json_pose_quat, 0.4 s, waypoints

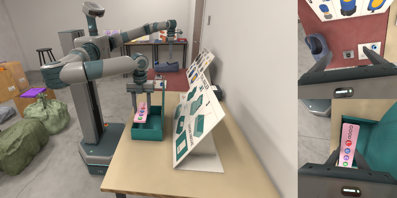R 475 -534 924, 0 0 -100, 100 -2 0, 57. L 627 241 1030, 0 0 -100, 0 -100 0, 128. Base. Camera 599 -1239 1367, -11 88 -46, 99 10 -4
{"right": {"position": [0.475, -0.534, 0.924], "rotation": [0.001, -0.715, -0.699, -0.001], "gripper": 0.057}, "left": {"position": [0.627, 0.241, 1.030], "rotation": [0.000, -1.000, 0.000, 0.001], "gripper": 0.128}, "base": [0.000, 0.000, 0.000]}

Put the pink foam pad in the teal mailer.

{"right": {"position": [0.487, -0.533, 0.908], "rotation": [0.001, -0.715, -0.699, 0.000], "gripper": 0.049}}
